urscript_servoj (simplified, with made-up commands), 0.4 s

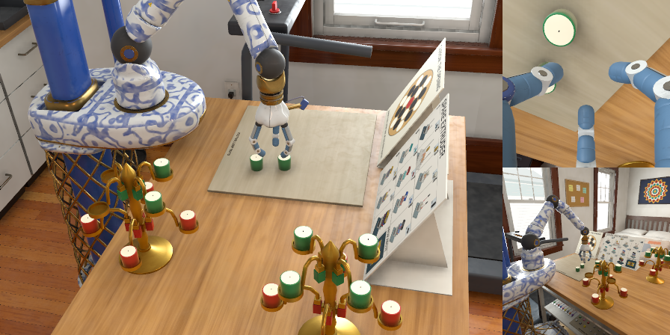R joints -16 38 -37 113 34 41 44, 474 -98 102, -1 -1 -100, 8 -100 1, 49, tips 0 -33 147, 29 16 147, -28 16 147. Torso joints 574. Base. Camera 832 -1457 1050, -24 78 -58, 97 25 -6
servoj([-0.2847, 0.6693, -0.6426, 1.9644, 0.5948, 0.7099, 0.7667])
rq_move(167)
set_thumb([0.000, -0.033, 0.147])
set_index([0.029, 0.016, 0.147])
set_middle([-0.028, 0.016, 0.147])
set_torso([0.574])
set_base([0.000, 0.000, 0.0000])

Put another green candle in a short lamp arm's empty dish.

servoj([-0.3521, 0.7174, -0.5974, 1.9375, 0.6276, 0.6817, 0.8392])
set_thumb([0.000, -0.032, 0.147])
set_index([0.028, 0.016, 0.147])
